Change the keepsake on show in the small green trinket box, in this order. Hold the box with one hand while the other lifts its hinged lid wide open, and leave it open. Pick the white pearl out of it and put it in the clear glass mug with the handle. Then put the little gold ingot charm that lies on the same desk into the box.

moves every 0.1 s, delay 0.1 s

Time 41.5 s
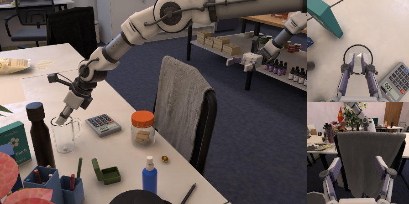C527 R588607542421500438438500579078e661546534 L423624461445583508515500599017e514532436

L546489486502496486500
L553499483502495483500
L557505481501495481531
L558509481501495481500
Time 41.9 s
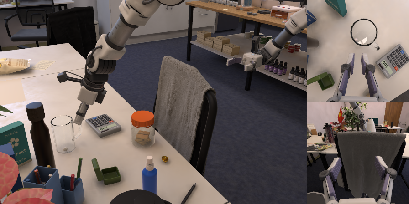C527 R588607542421500438438500579078e661546534 L441621455462592508508495600017e510514427

L559510481501495482500
L559510481500494483500
L559510482500494483500
L560510484500493483500
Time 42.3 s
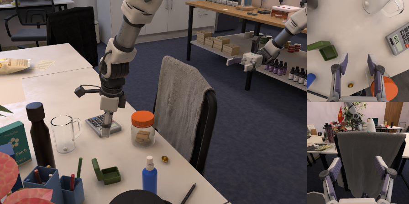C527 R588607542421500438438500579078e661547534 L464626448485599506499493600048e509508417

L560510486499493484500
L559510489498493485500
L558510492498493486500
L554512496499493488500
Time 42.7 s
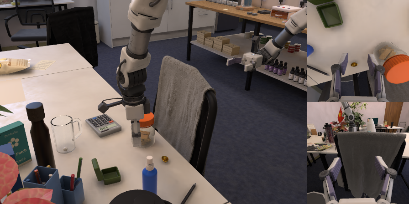C527 R588607542421500438438500579078e661547534 L488631443505600504488496599048e508507411

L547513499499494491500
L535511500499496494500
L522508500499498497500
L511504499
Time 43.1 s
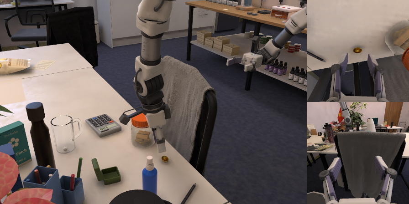C527 R588607542421500438438500579078e661547534 L504637442516599504481500598048e509509415

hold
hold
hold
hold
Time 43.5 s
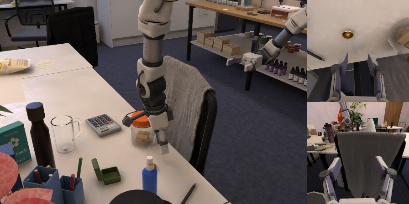C527 R588607542421500438438500579078e661546534 L506638442516599503480500598048e509510417

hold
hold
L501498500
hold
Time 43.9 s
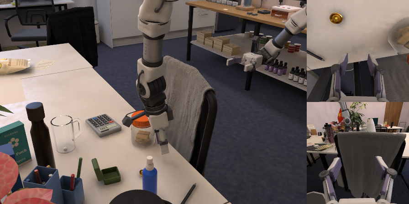C527 R588607542421500438438500579078e661547534 L506638442517599503480500598048e509510417

hold
hold
L499498496500499500500
L496499492500499501500
L490501485499498502500
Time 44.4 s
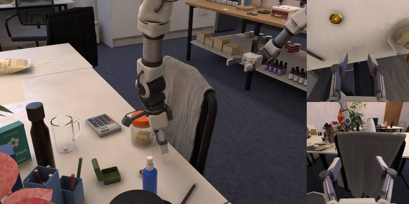C527 R588607542421500438438500579078e661546534 L505638442517599503480500598048e509510417

L485502480499497503500
L482503476499496504500
L481503475499496505500
L481503476499497504500
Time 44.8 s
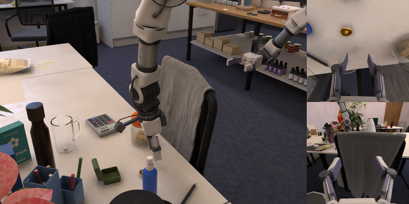C527 R588607542421500438438500579078e661546534 L499640435513599503476500597048e508512409

L483502479499498504500
L488501484499498503500
L493500490499498502500
L498499495
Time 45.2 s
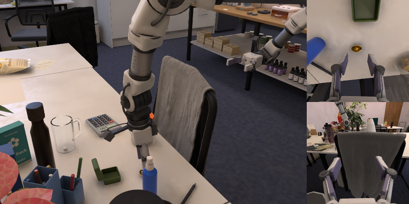C527 R588607542421500438438500579078e661547534 L491641426508600503472499596048e507514402

L501498498499500501500
hold
hold
L503500499500498500500
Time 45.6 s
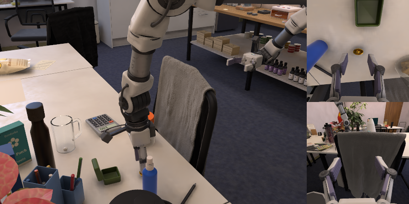C527 R588607542421500438438500579078e662547534 L489642425507600502472500596048e507514402

L503504499500496500500
L502508500500494501500
L502511501500493501500
L503512501500495500500
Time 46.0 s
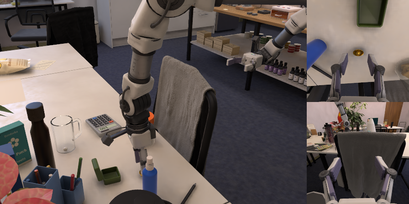C527 R588607542421500438438500579078e661547534 L490644425507600502466500594048e507516405

L503511500500497500500
L502506499
L502502499
hold
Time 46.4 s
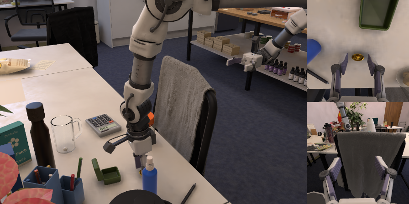C527 R588607542421500438438500579078e661546534 L490650426506600502462500592048e508520412

hold
hold
L502498500500500500476
hold
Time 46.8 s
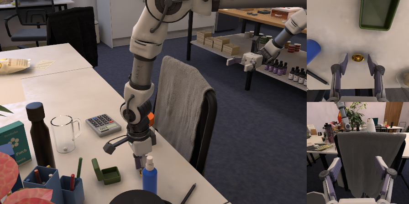C527 R588607542421500438438500579078e661547534 L490650426506600502462500592048e508520412

hold
hold
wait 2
L501495499
L501493499
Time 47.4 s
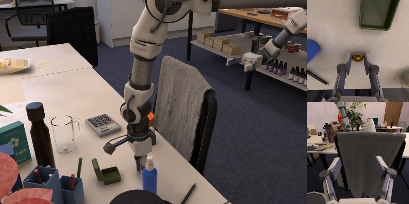C527 R588607542421500438438500579078e661547534 L490650426507600502462500592030e508520413

L498488498501500500500
L492482496501500499500
L482477495501500498500
L470477494501501498500
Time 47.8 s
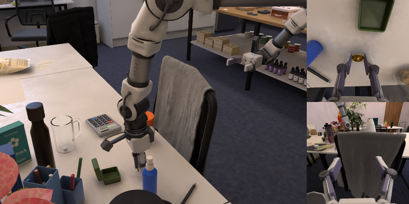C527 R588607542421500438438500579078e661547534 L488646425507600503462500592030e507518407

L463481493500502499500
L461488494499502501500
L467495496499502503500
L477499497499502503500
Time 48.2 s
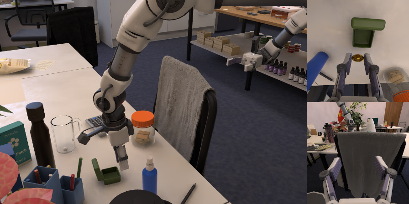C527 R588607542421500438438500579078e661547534 L473639423509599504463500593030e507518406

L489500498
L497500499
hold
L502498499
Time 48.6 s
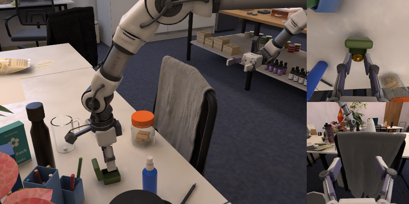C527 R588607542421500438438500579078e661546534 L466639423507600503465500594030e507521410

hold
L502499499
L502501500
L502504500
L501508499
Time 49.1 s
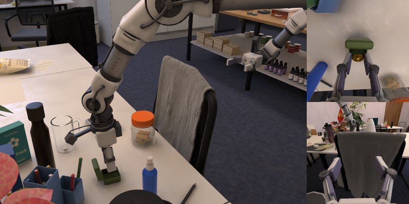C527 R588607542421500438438500579078e661547534 L466640422507600503465500594030e507521410

L501510499500500501500
L502509499
L502506500
L502503500
